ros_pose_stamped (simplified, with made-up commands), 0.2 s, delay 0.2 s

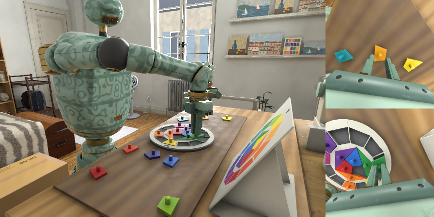R 579 -61 870, -1 0 -100, 87 -49 0, 11. L 518 277 858, 0 -1 -100, 91 42 0, 32. Base. Camera 782 -724 1143, -44 86 -26, 89 46 -1
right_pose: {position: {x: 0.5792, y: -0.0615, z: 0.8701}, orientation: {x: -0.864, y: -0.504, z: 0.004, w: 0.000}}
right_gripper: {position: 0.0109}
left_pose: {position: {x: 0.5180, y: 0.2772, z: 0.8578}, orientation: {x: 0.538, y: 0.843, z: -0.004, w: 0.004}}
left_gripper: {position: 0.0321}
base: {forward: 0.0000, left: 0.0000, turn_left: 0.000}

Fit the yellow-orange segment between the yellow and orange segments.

right_pose: {position: {x: 0.5800, y: -0.0623, z: 0.8677}, orientation: {x: -0.863, y: -0.505, z: 0.002, w: 0.000}}
right_gripper: {position: 0.0000}
left_pose: {position: {x: 0.5186, y: 0.2776, z: 0.8571}, orientation: {x: 0.538, y: 0.843, z: -0.004, w: 0.004}}
